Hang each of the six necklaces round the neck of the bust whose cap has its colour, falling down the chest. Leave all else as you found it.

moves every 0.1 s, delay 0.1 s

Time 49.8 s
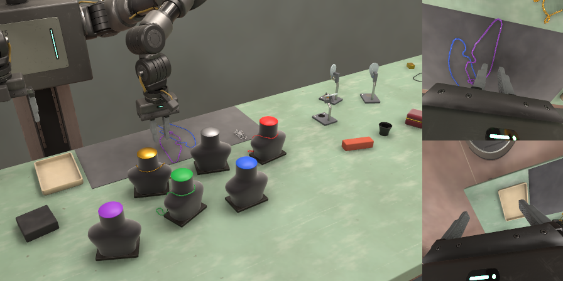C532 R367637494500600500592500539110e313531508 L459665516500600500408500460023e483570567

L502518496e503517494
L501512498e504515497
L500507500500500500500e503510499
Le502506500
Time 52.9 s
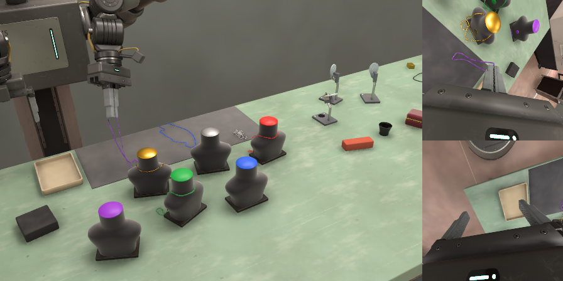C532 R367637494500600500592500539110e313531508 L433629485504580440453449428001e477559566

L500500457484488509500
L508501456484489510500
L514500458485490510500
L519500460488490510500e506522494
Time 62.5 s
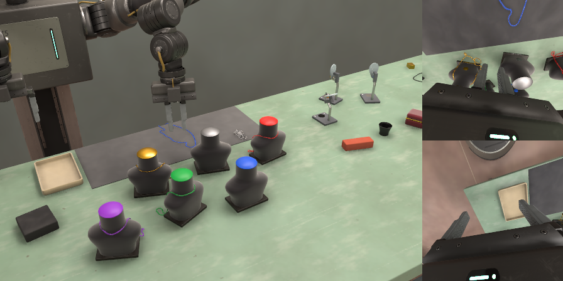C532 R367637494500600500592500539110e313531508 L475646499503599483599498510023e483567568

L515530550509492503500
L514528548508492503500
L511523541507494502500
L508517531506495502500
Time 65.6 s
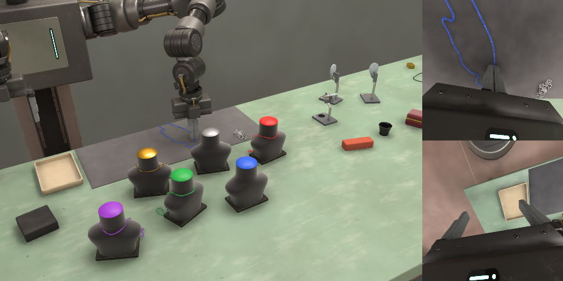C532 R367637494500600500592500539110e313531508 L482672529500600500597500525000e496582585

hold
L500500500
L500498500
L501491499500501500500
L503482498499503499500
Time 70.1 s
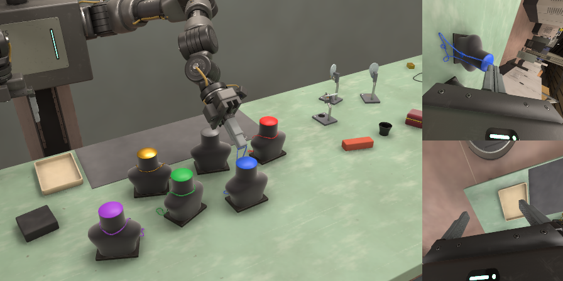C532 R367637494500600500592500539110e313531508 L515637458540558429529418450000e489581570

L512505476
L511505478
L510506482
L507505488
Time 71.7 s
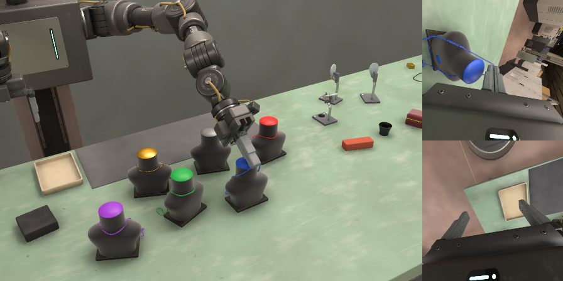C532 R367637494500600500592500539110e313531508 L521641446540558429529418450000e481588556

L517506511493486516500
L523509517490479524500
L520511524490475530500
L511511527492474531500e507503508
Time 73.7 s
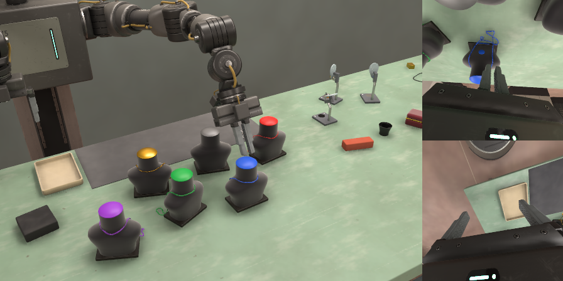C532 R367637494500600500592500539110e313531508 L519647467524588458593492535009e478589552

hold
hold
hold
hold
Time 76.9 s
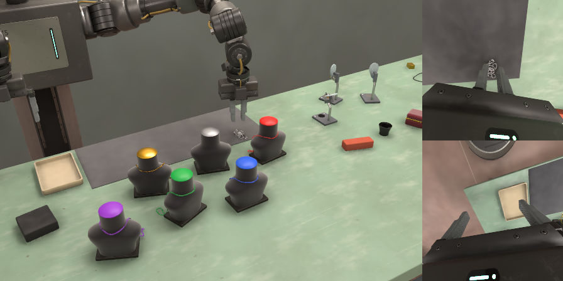C532 R367637494500600500592500539110e313530508 L517662537500600500599500514020e498579593

hold
L499501501500499500500
L499504502500497500500
L498511505500492500500
L497518507500488500500
L497521507500489500500
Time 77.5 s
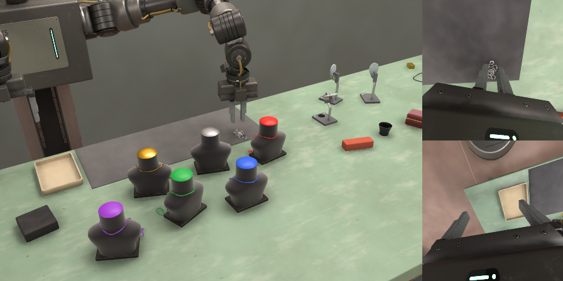C532 R367637494500600500592500539110e313530508 L516664538500600500598500519020e498580594

L498519505500492500500
L499513503
L499507500
hold
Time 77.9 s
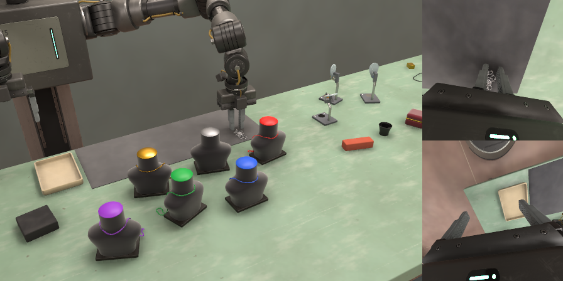C532 R367637494500600500592500539110e313530508 L516671540500600500595500531020e500585596

L500501500
L500501500500500500480
hold
hold
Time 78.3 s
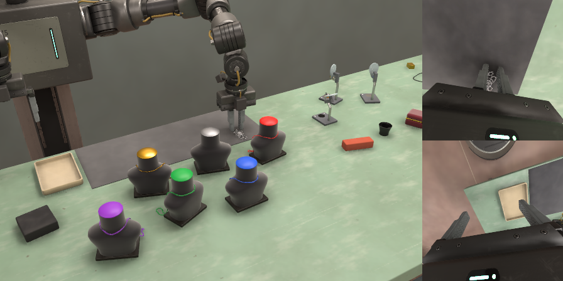C532 R367637494500600500592500539110e313530508 L515672540500600500595500531016e500585596

hold
hold
hold
hold
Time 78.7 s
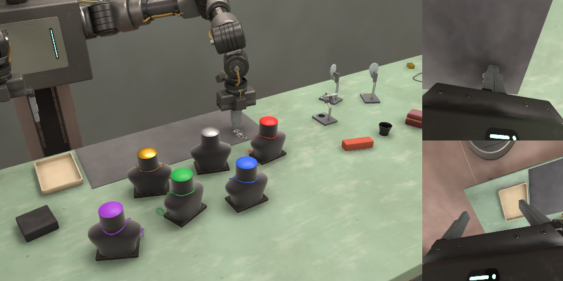C532 R367637494500600500592500539110e313530508 L516672540500600500595500531000e500585596

hold
hold
hold
hold
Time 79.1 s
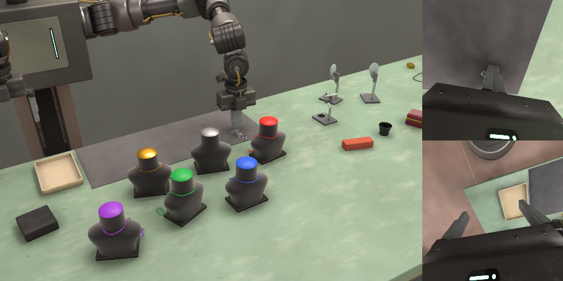C532 R367637494500600500592500539110e313530508 L516672540500600500595500531000e500585596

hold
hold
hold
hold
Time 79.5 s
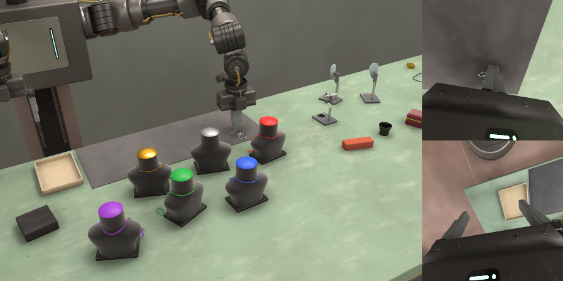C532 R367637494500600500592500539110e313530508 L516672540500600500595500531000e500585596

hold
hold
hold
hold
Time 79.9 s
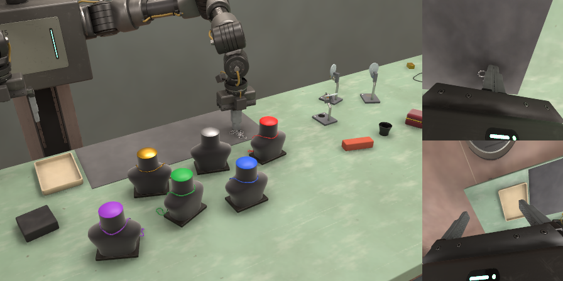C532 R367637494500600500592500539110e313530508 L516672540500600500595500531000e500585596

hold
hold
hold
hold
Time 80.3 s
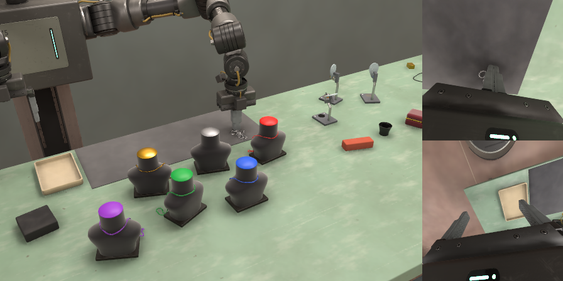C532 R367637494500600500592500539110e313530508 L516672540500600500595500531000e500585596

hold
hold
hold
hold
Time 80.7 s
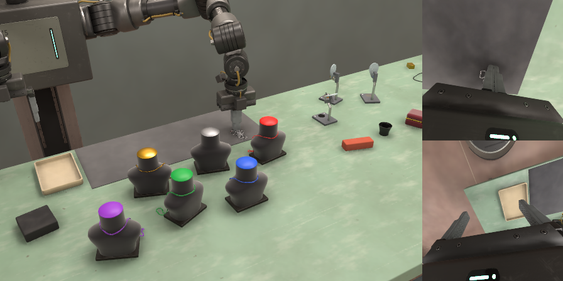C532 R367637494500600500592500539110e313530508 L516672540500600500595500531000e500585596

hold
hold
hold
hold
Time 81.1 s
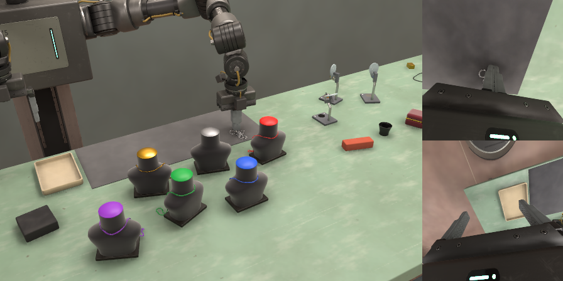C532 R367637494500600500592500539110e313530508 L516672540500600500595500531000e500585596

hold
hold
hold
hold
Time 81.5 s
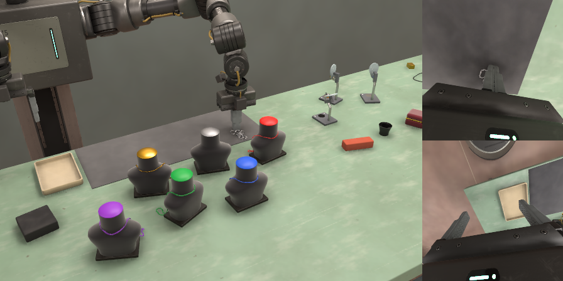C532 R367637494500600500592500539110e313530508 L516672540500600500595500531000e500585596

hold
hold
hold
hold
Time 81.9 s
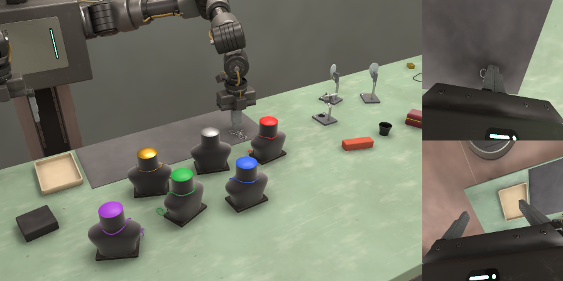C532 R367637494500600500592500539110e313530508 L516672540500600500595500531000e500585596

hold
hold
hold
hold
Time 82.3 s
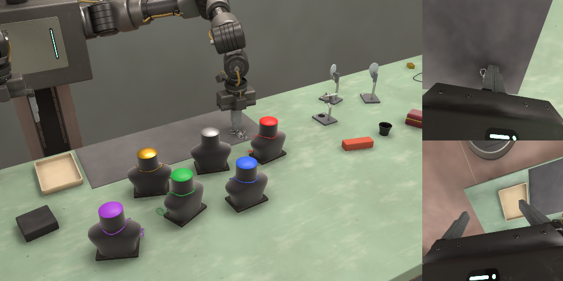C532 R367637494500600500592500539110e313530508 L516672540500600500595500531000e500585596

hold
hold
hold
hold
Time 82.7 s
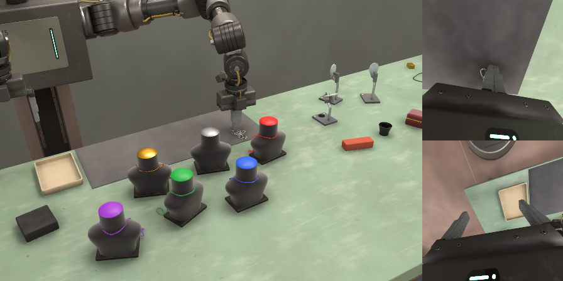C532 R367637494500600500592500539110e313530508 L516672540500600500595500531000e500585596

hold
hold
hold
hold
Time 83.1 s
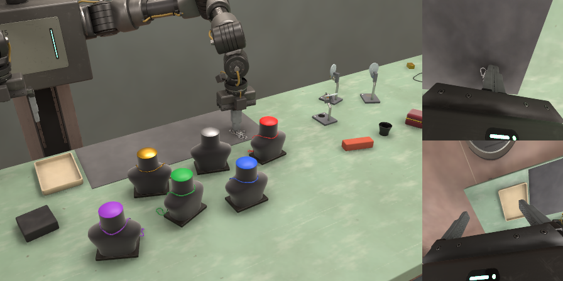C532 R367637494500600500592500539110e313530508 L516672540500600500595500531000e500585596

hold
hold
hold
hold
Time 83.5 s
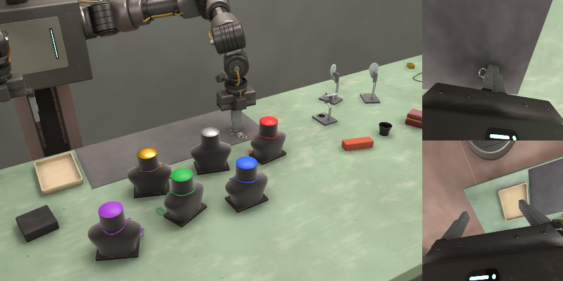C532 R367637494500600500592500539110e313530508 L516672540500600500595500531000e500585596

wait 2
L500499501
L499496502
L498491502
L496484502
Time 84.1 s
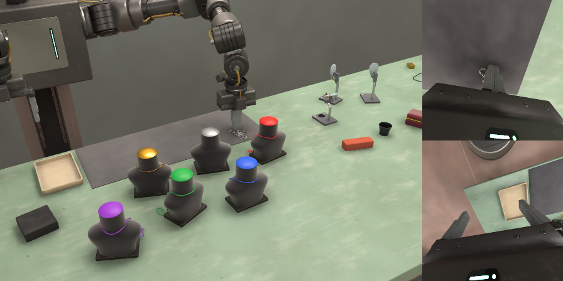C532 R367637494500600500592500539110e313530508 L515671540500600500595500531000e500585597

L495477502
L494471501e496482504
L492466500e494475502
L491462499500501500500e492472500
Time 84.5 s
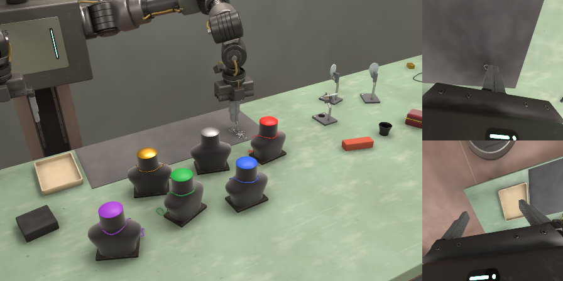C532 R367637494500600500592500539110e313531508 L514663541500600500595500531000e499581599

L489459497500502500500e490469498
L488458496501503500500e488468497
L487457494501505500500e486467495
L486459494500507500500e484467495
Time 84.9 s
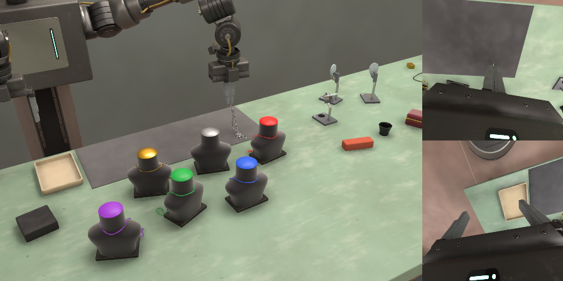C532 R367637494500600500592500539110e313530508 L510647540500600500596500529000e495568599

L484459493500509500500e481465495
L483459493500511500500e481468493
L482460492500513501500e480469492
L483463492500514501500e479470492
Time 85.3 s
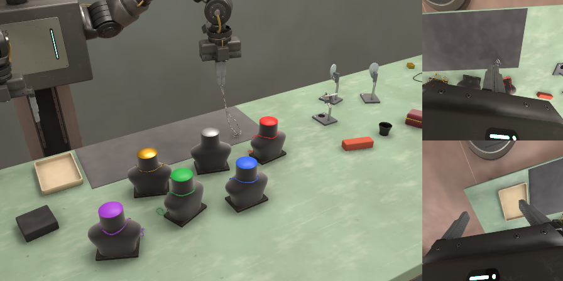C532 R367637494500600500592500539110e313531508 L503630538500600500599500517000e488555597

L484467492500514500500e480473492
L486472493500513500500
L488477494500511500500
L491483496500508500500
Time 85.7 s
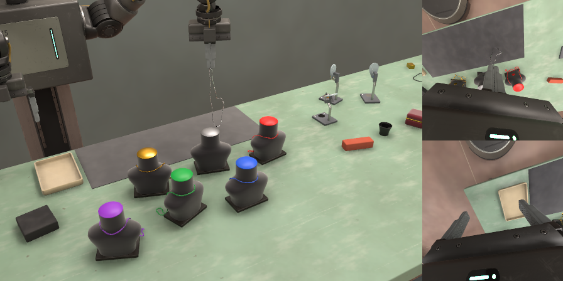C532 R367637494500600500592500539110e313530508 L497616535500600500600500498000e481544595

L494488497500506500500
L497493499
L498497499501502500500
hold
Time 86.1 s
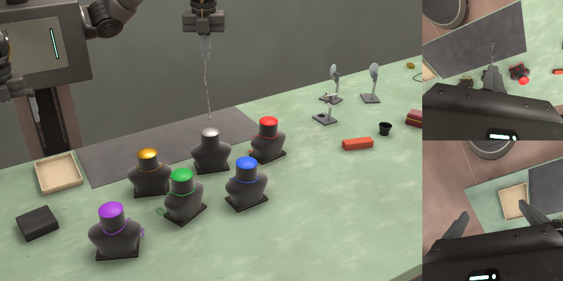C532 R367637494500600500592500539110e313530508 L494611534500600500599500489000e478541594

L500500500500500500500
hold
hold
hold
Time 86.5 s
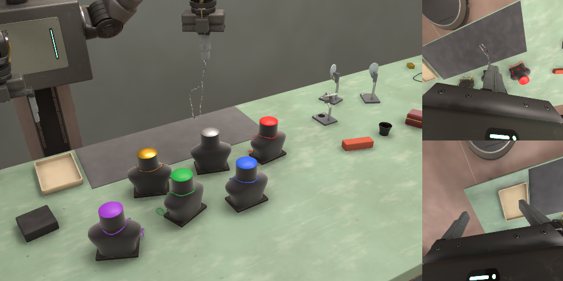C532 R367637494500600500592500539110e313530508 L494610533500600500599500488000e477541593

hold
hold
hold
hold
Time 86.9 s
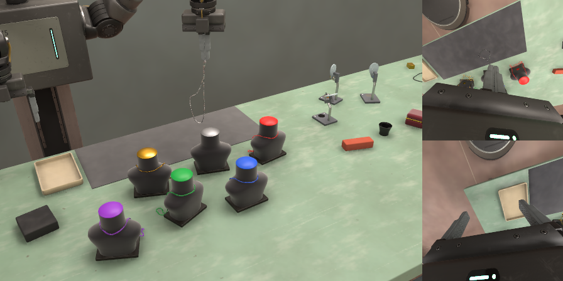C532 R367637494500600500592500539110e313530508 L494610533500600500599500488000e477541593

hold
hold
hold
hold
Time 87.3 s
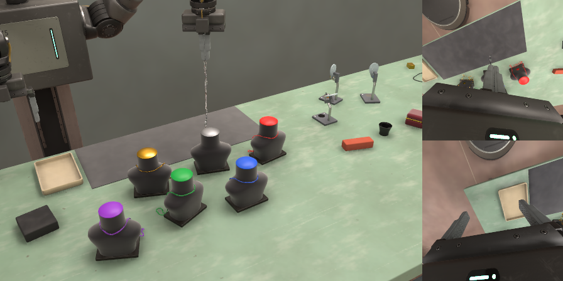C532 R367637494500600500592500539110e313530508 L494610533500600500599500488000e477541593

hold
hold
hold
hold
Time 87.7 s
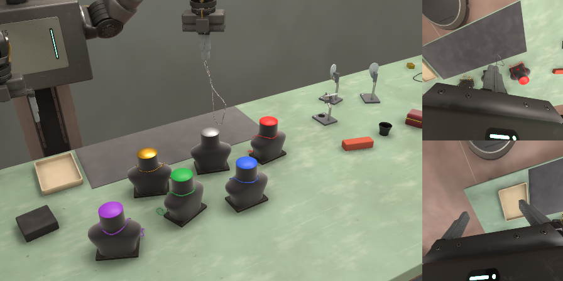C532 R367637494500600500592500539110e313530508 L494610533500600500599500488000e477541593

hold
hold
hold
hold
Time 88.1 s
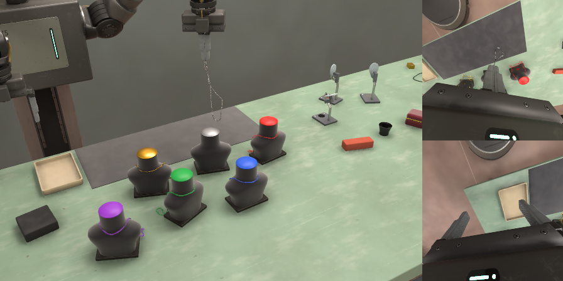C532 R367637494500600500592500539110e313530508 L494610533500600500599500488000e477541593

hold
hold
hold
hold
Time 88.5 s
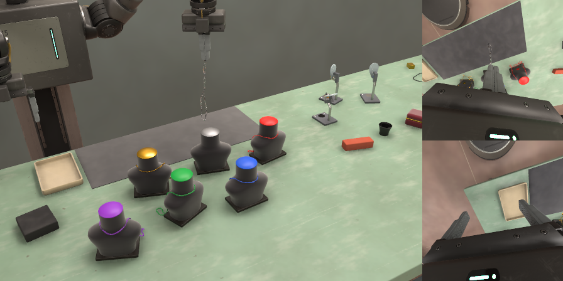C532 R367637494500600500592500539110e313530508 L494610533500600500599500488000e477541593

hold
hold
hold
hold
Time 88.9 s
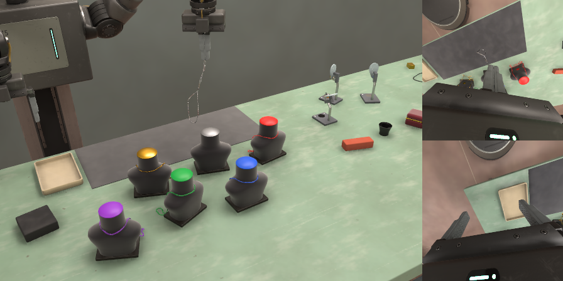C532 R367637494500600500592500539110e313530508 L494610533500600500599500488000e477541593

hold
hold
hold
hold
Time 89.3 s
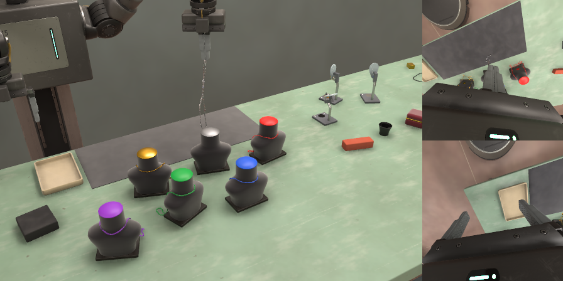C532 R367637494500600500592500539110e313530508 L494610533500600500599500488000e477541593

hold
L499501500
L499504500
L499511499
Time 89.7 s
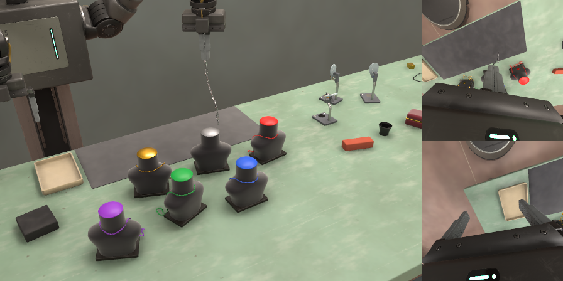C532 R367637494500600500592500539110e313530508 L494611533500600500599500488000e477541594

L498519499
L496527499500502500500
L494532498500505500500
L490534496500509500500e510514498
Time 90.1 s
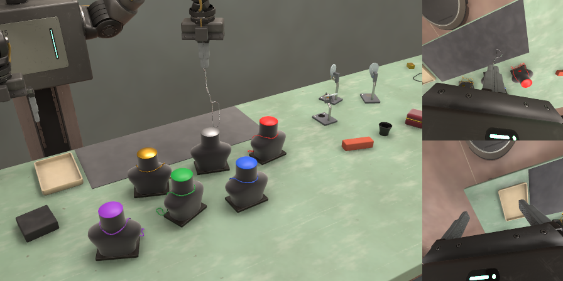C532 R367637494500600500592500539110e313530508 L493618533500600500599500487000e481545594

L486534494500513500500e508512496
L482534493500518500500e507512493
L480534492500521501500
L479534491500523501500e508518489
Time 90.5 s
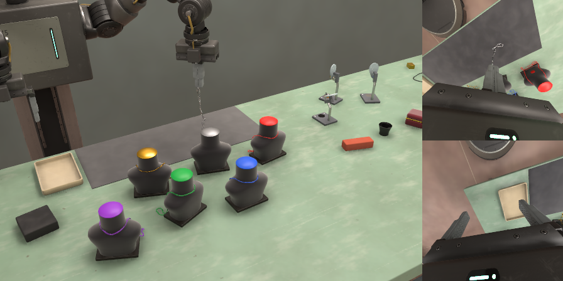C532 R367637494500600500592500539110e313530508 L488632531500600500595500470000e484550592

L479533491499523500500e509521488
L479533491499523500500e510525486
L478533491500523500500e507522484
L478534492500523500500e505522482
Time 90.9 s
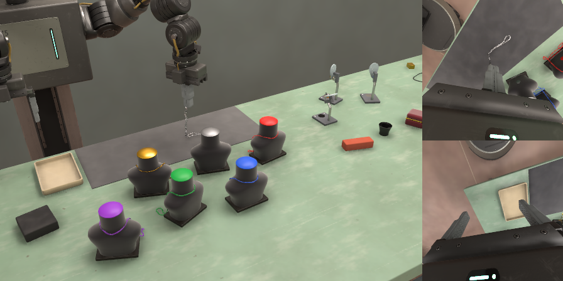C532 R367637494500600500592500539110e313531508 L479646528500600500581500441000e487558586

L478533491500523500500e505523482
L479532492500522501500
L480531492500521501500
L484525493499518500500
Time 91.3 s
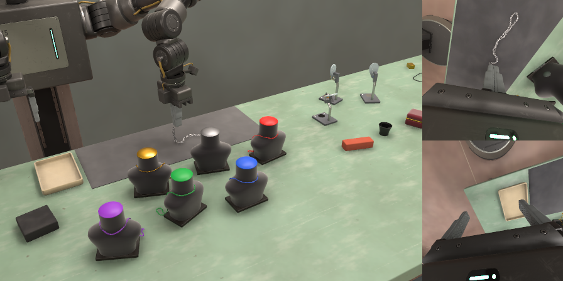C532 R367637494500600500592500539110e313530508 L470659524500600501558500419000e489567578

L487519495499514500500e500514489
L492511497500508500500e502513494
L496506499500504500514e502510497
Le502505500
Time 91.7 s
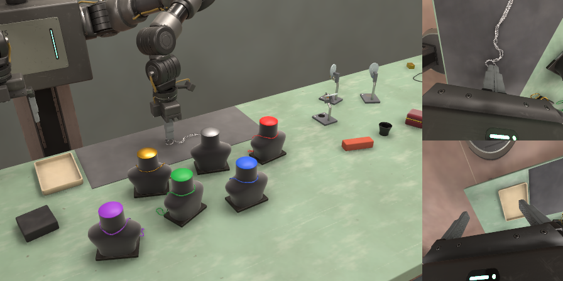C532 R367637494500600500592500539110e313531508 L465668522500600500540500408000e488573573

hold
hold
hold
L501499501
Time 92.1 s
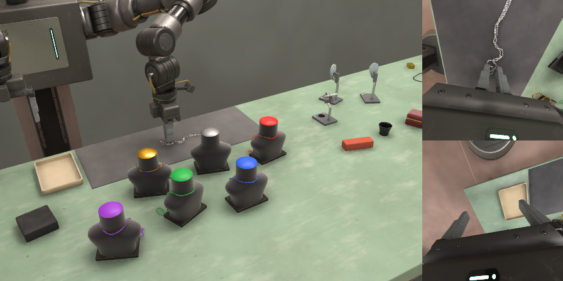C532 R367637494500600500592500539110e313531508 L464668522500600500539500408014e489574573

L502496501500500500504
L507490503
L512484505500500500503
L520481509
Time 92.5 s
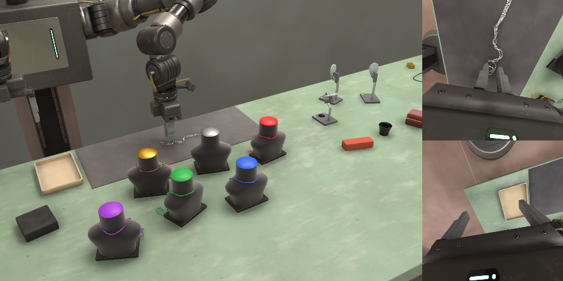C532 R367637494500600500592500539110e313531508 L466666523500600500539500408018e489574574

L527481511
L527486511
L524491510
L515495506
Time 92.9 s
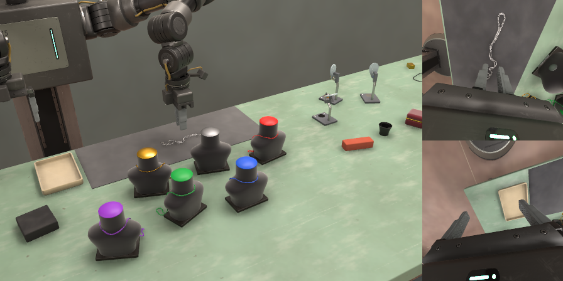C532 R367637494500600500592500539110e313531508 L475659526500600500539500408021e492571582

L508497503
hold
hold
L500500500
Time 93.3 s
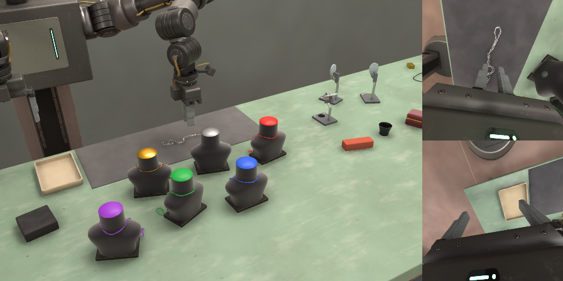C532 R367637494500600500592500539110e313531508 L480658528500600500539500408021e493571585

hold
hold
hold
hold
